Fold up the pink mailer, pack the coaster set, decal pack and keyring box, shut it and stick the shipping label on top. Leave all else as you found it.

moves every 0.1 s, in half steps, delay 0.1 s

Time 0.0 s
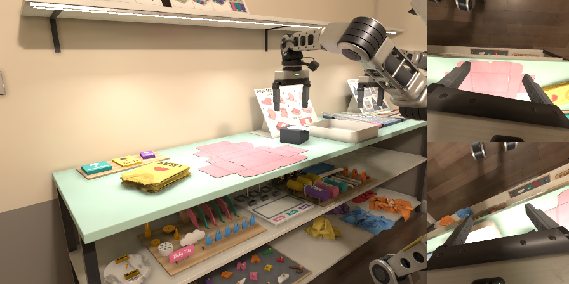C514 R664543561500600500409500459110e734500570 L563533503500600500409500459110e586483434

hold
R500496500 L500496500
R500484500e500484500 L500484500e500484500
R500468500e500466500 L500468500e500466500
R500456500e500458500 L500456500e500458500
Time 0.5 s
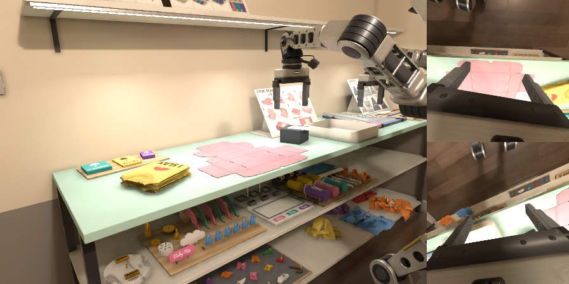C514 R663540561500600500409500459110e734499570 L563531503500600500409500459110e586482434

R500450500e499456498 L500448500e501456502
R500450500e499456498 L500450500e501456502
R500458500e500458500 L500460500e500458500
R500462500e500460500 L500462500e500460500
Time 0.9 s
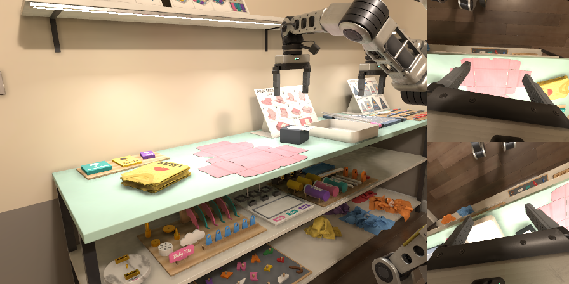C514 R664529561500600500409500459110e734489570 L563520503500600500409500459110e586472435

R500462500e500460500 L500462500e500460500
R500460500e500460500 L500460500e500460500
R500460500e500460500 L500460500e500460500
R500468500e501464502 L500468500e499462498
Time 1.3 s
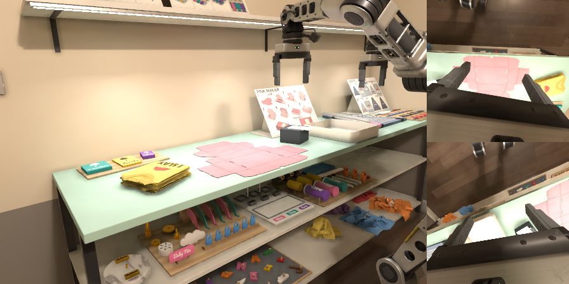C514 R664521561500600500409500459110e734480570 L563511503500600500409500459110e586463435

R500482500e502474503 L500482500e496472498
L500494500
hold
hold
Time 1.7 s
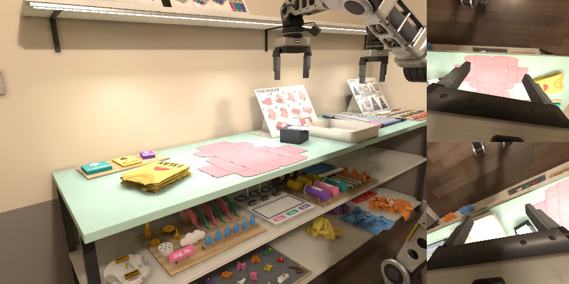C514 R664517561500600500409500459110e734474570 L563508503500600500409500459110e586457434

hold
hold
R500498500 B500500501
B500500506
B500500514
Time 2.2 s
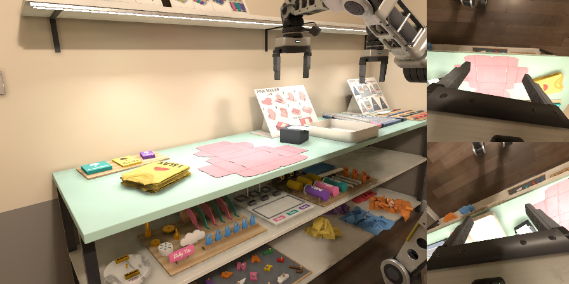C514 R663517561500600500409500459110e734474570 L563507503500600500409500459110e586457434

B500500522
L499500498 B500500528
B500500535
R499500498 B500500542
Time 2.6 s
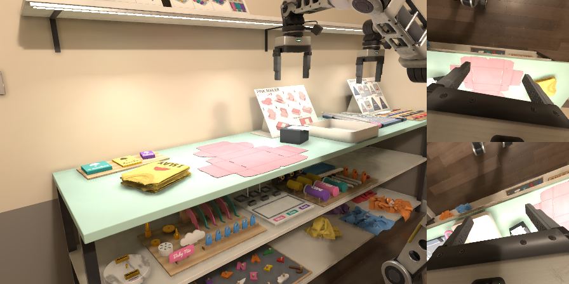C514 R658517559500600500412500453110e728474572 L561507494500600500412500453110e588457427

B500500549
L499500498 B500500554
B500500560
B500500565
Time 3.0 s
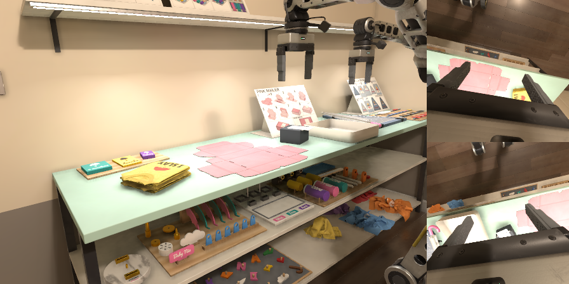C514 R644517552500600500419500441110e712474575 L559507474500600500420500441110e595458411

B500500569
L501500497 B500500572
B500500576
R499500498 B500500578
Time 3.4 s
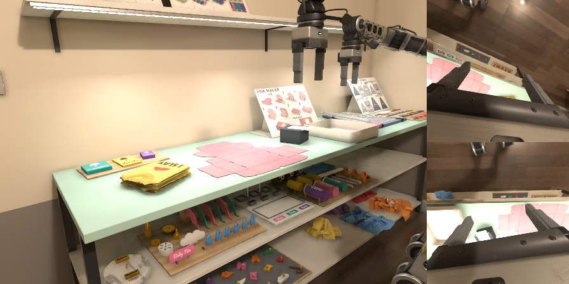C514 R628517538500600500434500425110e688474575 L561507444500600500434500425110e609458390

B500500580
B500500581
B500500581
B500500581
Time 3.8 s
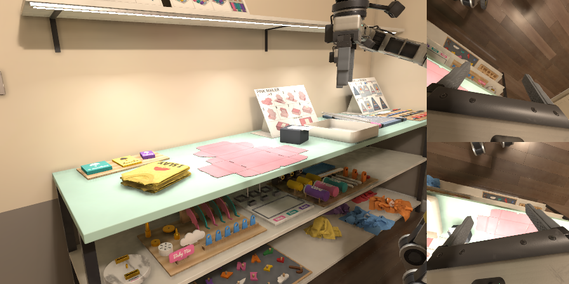C514 R612517518500600500454500411110e662474569 L571507410500600500455500411110e631458370

B500500580
B500500578
B500500576
B500500573
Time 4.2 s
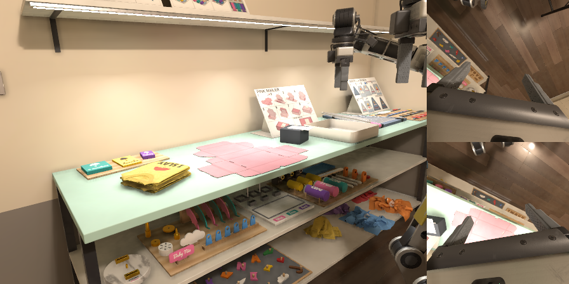C514 R602517495500600500478500403110e637474557 L589507380500600500478500402110e657458357

B500500569
B500500565
B500500560
L498500501 B500500554
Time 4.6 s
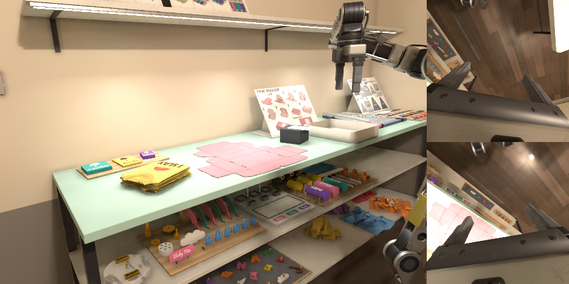C514 R598517474500600500499500400110e619474541 L610507358500600500500500400110e682458350

R499500503 B500500548
B500500542
B500500536
B500500529
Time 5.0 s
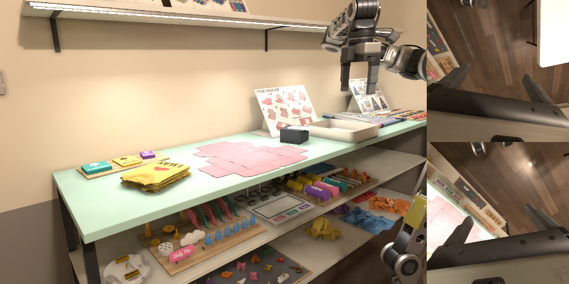C514 R598517458500600500515500401110e609474529 L627508346500600500515500401110e699458349

L498500501 B500500522
B500500514
R499500503 B500500507
L498500501 B502500501
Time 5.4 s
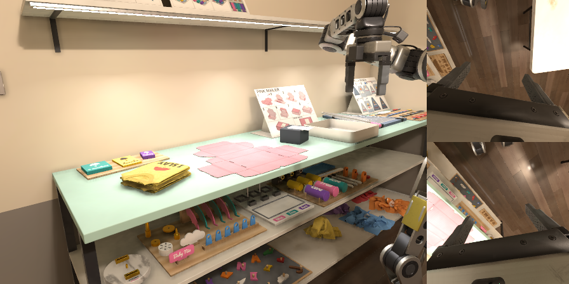C514 R599517451500600500522500402110e605474522 L636508341500600500522500402110e708458349

B508500499
L498500501 B516500500
B524500501
B531500500
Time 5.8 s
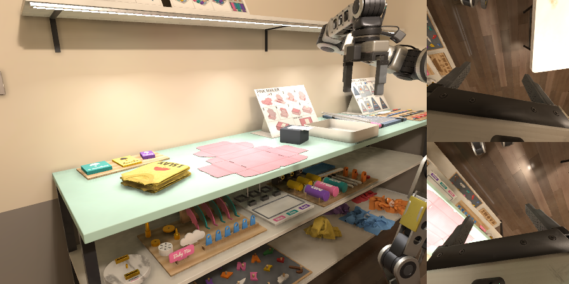C514 R596517451500600500522500402110e601474522 L633507341500600500522500403110e704457349

B538500500
B544500500
B550500500
B555500500
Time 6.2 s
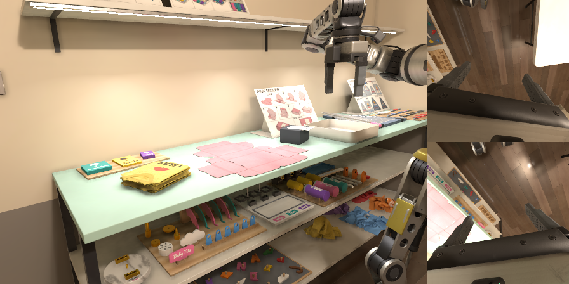C514 R580517447500600500522500402110e585474518 L617507337500600500522500403110e688457345

B559500500
B562500500
B565500500
B567500500
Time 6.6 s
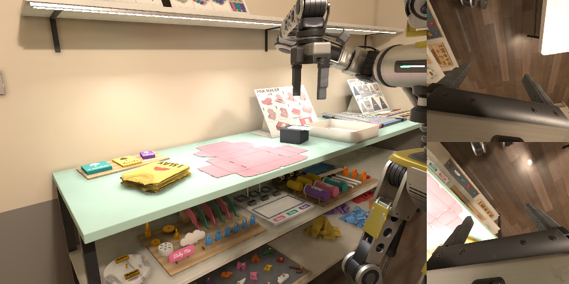C514 R554517441500600500522500402110e560474512 L591507331500600500522500403110e663457339

B569500500
B570500500
B569500500
B568500500
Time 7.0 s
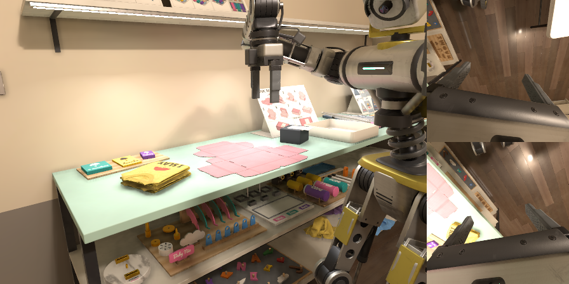C514 R524517434500600500522500402110e530474505 L561507325500600500522500403110e633457333

B566500500
B563500500
B559500500
B555500500
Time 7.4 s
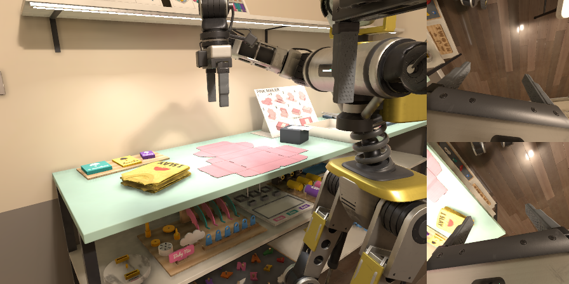C514 R495517428500600500522500402110e501474499 L532508318500600500522500403110e604457326

B551500500
B545500500
B539500500
B532500500
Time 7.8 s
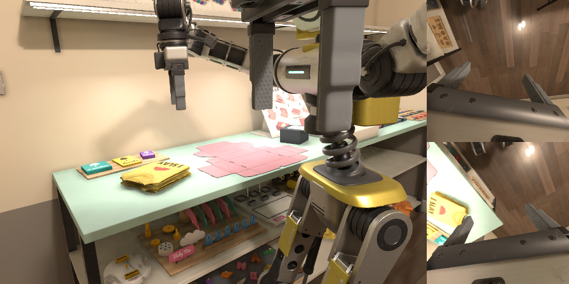C514 R473517423500600500522500402110e478474494 L510508313500600500522500403110e582457321

B525500500
B518500500
B510500500
hold
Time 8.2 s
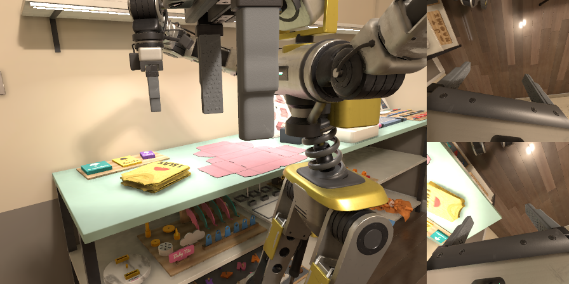C514 R461517420500600500522500402110e467474491 L498508310500600500522500403110e570457318

B500500496
B500500489
B500500482
B500500475
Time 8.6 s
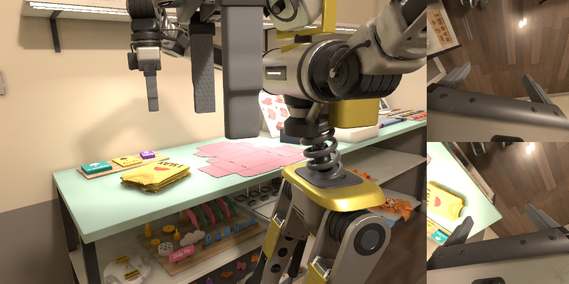C514 R461517422500600500521500402110e467474492 L496507311500600500521500402110e568457318

B501500468
L498500501 B501500462
R498500501 B500500456
B500500451
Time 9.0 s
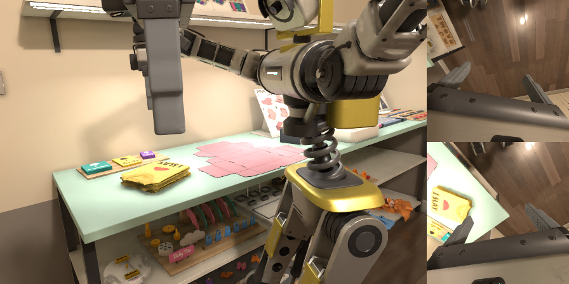C514 R459517431500600500511500401110e473474501 L484508318500600500511500401110e556457318

L501498502 B500500446
B500500440
B500500435
R501500502 B500500432
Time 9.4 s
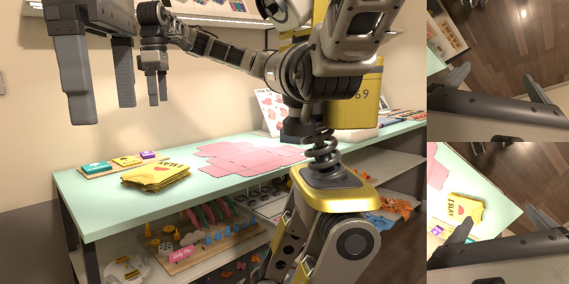C514 R460517448500600500494500400110e485474515 L465507333500600500495500400110e536457321

B500500429
B500500425
B500500422
B500500420
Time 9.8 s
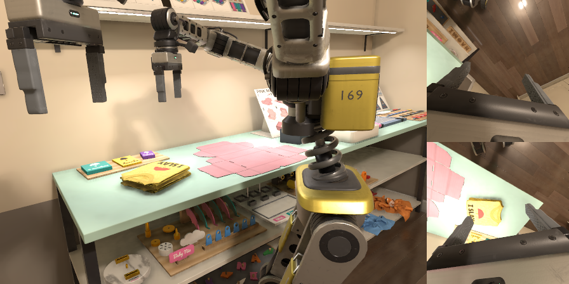C514 R465517470500600500472500404110e504474530 L445507356500600500473500404110e512457329

B500500419
B500500418
B500500418
B500500419
